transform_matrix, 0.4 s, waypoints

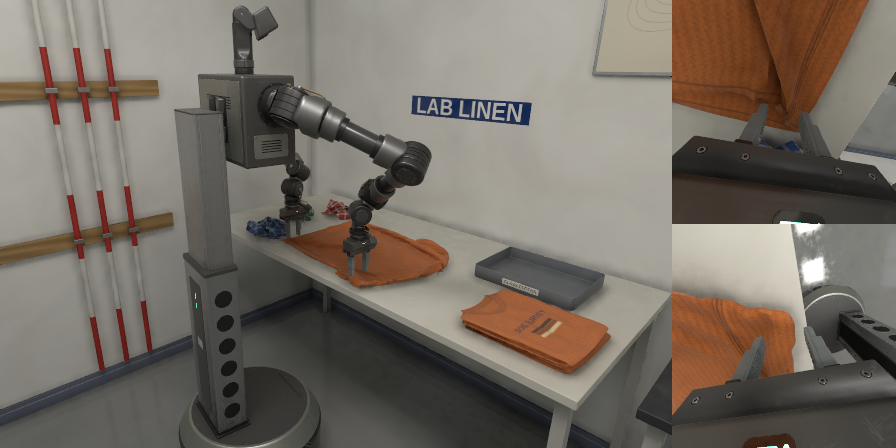R 305 -291 65, -1 0 -100, -99 -11 1, 54. L 342 217 40, 0 0 -100, -99 -11 0, 44. Base. Camera -617 -1443 736, 55 77 -32, 81 -58 1
right matrix: 0.114 -0.993 -0.005 0.305 -0.993 -0.114 -0.001 -0.291 0.000 0.005 -1.000 0.065; gripper: 0.054
left matrix: 0.115 -0.993 0.000 0.342 -0.993 -0.115 0.000 0.217 0.000 0.000 -1.000 0.040; gripper: 0.044
base: 0.000 0.000 0.000

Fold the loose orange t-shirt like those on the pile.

right matrix: 0.115 -0.993 -0.002 0.305 -0.993 -0.115 0.001 -0.291 -0.001 0.001 -1.000 0.021
left matrix: 0.114 -0.994 0.002 0.342 -0.994 -0.114 -0.001 0.217 0.001 -0.002 -1.000 0.017
